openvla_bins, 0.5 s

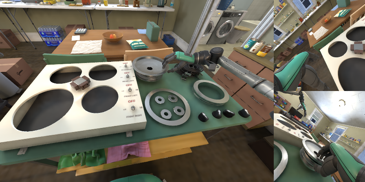R 170 -126 555, -60 46 66, -76 -59 -28, 26, tips 15 27 124, 21 67 125, 4 67 126, -12 68 122, -28 70 109. L -451 -81 284, -4 69 73, 17 72 -67, 96, tips 15 12 123, 21 -106 124, 4 -106 125, -13 -107 122, -28 -104 102. Base. Head -10 33. Camera 1194, 4 -68 -73

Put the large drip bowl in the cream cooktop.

128 128 128 128 128 128 41 128 132 128 128 124 128 128 123 128 128 124 128 128 124 128 128 128 128 128 128 128 255 128 128 128 128 128 128 128 128 128 128 128 128 128 128 128 128 128 128 128 128
